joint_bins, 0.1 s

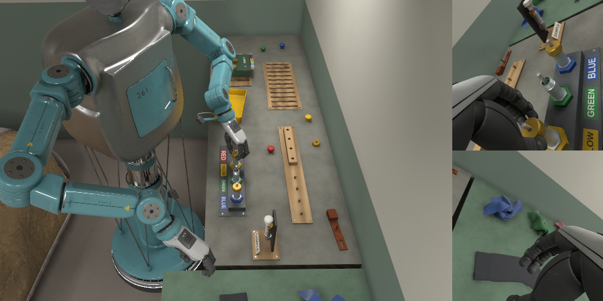R joints 87 67 -106 103 51 -43 55, 509 -360 202, 0 0 -100, 100 0 0, 42, tips 15 18 124, 24 75 126, 7 76 125. L joints 21 41 -61 124 5 -72 55, 353 135 92, 0 1 -100, -97 25 0, 22, tips 17 -28 124, 24 -65 125, 6 -64 125. Torso joints 419. Base. Camera 843 -773 1139, -36 61 -71, 87 50 -1

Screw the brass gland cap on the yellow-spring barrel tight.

128 128 128 128 128 128 128 112 128 128 128 128 128 128 128 128 128 145 138 116 120 165 157 83 18 128 128 128 128 128 128 128 128 128 128 128 128 128
